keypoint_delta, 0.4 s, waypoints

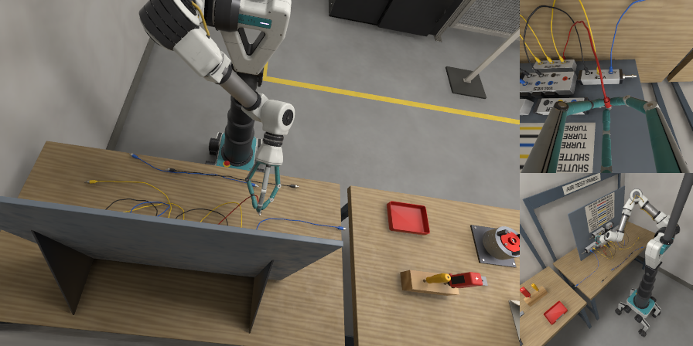R 113 863 309, -11 67 -73, 81 -37 -46, 13, tips 0 -10 199, 12 6 199, -13 8 199. Base. Camera 1964, 12 89 44, 99 -13 0

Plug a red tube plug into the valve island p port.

R490508500514494493494504506t500508497i492490496m500500500 B500500500
